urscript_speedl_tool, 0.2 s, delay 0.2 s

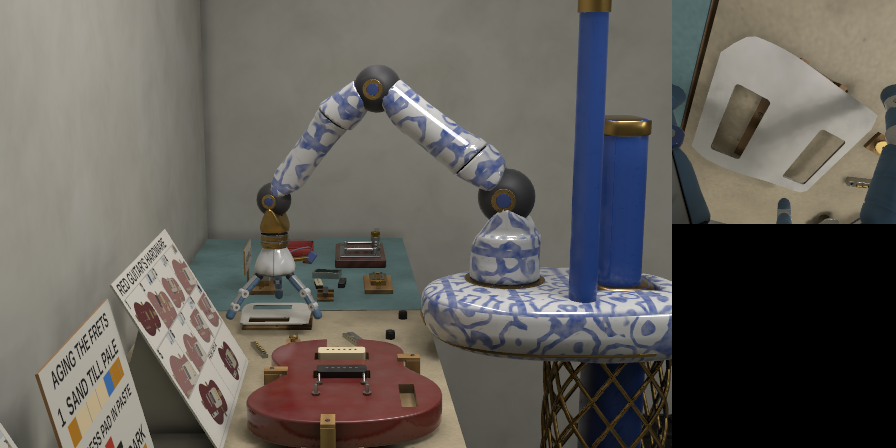R -135 574 1995, 0 100 -1, -1 -1 -100, 142, tips 0 -106 129, 92 54 131, -92 53 132. Base. Camera 600, 0 19 98, 100 1 0

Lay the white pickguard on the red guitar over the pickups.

speedl(in_tool([0.000, 0.000, 0.000, 0.00, 0.00, 0.00]), a=5)
rq_move(0)
set_thumb([0.000, 0.015, 0.013])
set_index([-0.013, -0.008, 0.008])
set_middle([0.011, -0.005, 0.006])
set_base([0.000, 0.000, 0.00])
